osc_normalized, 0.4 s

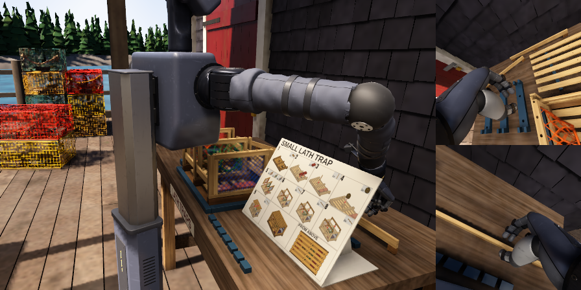R 479 -408 75, -14 24 -96, 94 -28 -21, 24, tips 15 27 125, 23 66 126, 7 66 125, -10 40 66, -21 39 59. L 489 331 311, 0 0 -100, -100 0 0, 18, tips 15 -30 125, 24 -63 125, 6 -63 126, -10 -40 66, -21 -39 59. Base. Camera -451 -877 545, 57 77 -27, 81 -59 2

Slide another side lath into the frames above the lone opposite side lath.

[0.000, 0.006, -0.122, 0.000, 0.000, 0.000, 0.50, 0.000, 0.000, 0.000, 0.000, 0.000, 0.000, 0.000, 0.000, 0.000, 0.000, 0.000, 0.000, 0.000, 0.000, 0.000, 0.002, 0.002, 0.000, 0.000, 0.000, 0.000, 0.62, 0.000, 0.000, 0.000, 0.000, 0.000, 0.000, 0.000, 0.000, 0.000, 0.000, 0.000, 0.000, 0.000, 0.000, 0.000, 0.000, 0.000, 0.000]
